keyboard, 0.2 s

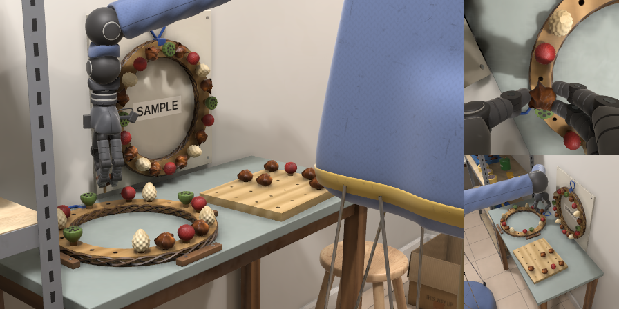R -307 450 1551, -3 100 0, 46 2 -89, 28, tips 0 -26 176, 15 24 178, -15 25 178. Base. Camera 546, 0 25 97, 100 0 0

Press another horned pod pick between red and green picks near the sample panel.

> x15
